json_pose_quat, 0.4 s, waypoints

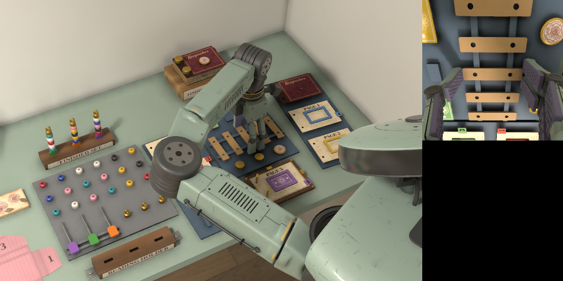R 661 -298 26, 0 0 -100, -93 36 0, 81. Base. Camera -27 692 1328, 42 -52 -74, -76 -64 2
{"arm": {"position": [0.661, -0.298, 0.026], "rotation": [0.000, -0.564, 0.826, 0.000], "gripper": 0.081}, "base": [0.000, 0.000, 0.000]}

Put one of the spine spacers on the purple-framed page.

{"arm": {"position": [0.636, -0.277, 0.069], "rotation": [0.002, -0.559, 0.829, 0.000], "gripper": 0.077}}
